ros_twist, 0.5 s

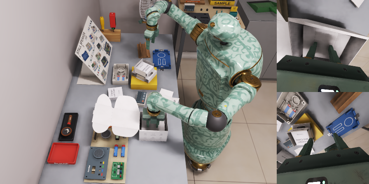R 400 -321 214, 1 0 -100, -71 -70 -1, 68. L 564 173 64, 0 0 -100, -94 35 0, 39. Base. Camera 866 814 1126, -21 -63 -75, -95 32 1

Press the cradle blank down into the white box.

right_twist: {linear: {x: 0.000, y: 0.000, z: 0.000}, angular: {x: 0.00, y: 0.00, z: 0.00}}
right_gripper: {position: 0.068}
left_twist: {linear: {x: -0.003, y: -0.001, z: -0.079}, angular: {x: 0.00, y: 0.00, z: 0.00}}
left_gripper: {position: 0.039}
cmd_vel: {linear: {x: 0.000, y: 0.000}, angular: {z: 0.000}}
